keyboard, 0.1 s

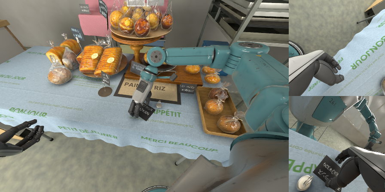R -11 400 272, -1 100 -1, -61 -2 -79, 66, tips 15 6 124, 21 87 125, 4 87 125. L -414 383 181, 17 26 95, 4 -97 25, 17, tips 15 -31 125, 21 -63 126, 4 -63 126. Camera 417, 0 76 65, 100 0 0

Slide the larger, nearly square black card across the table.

R> f1
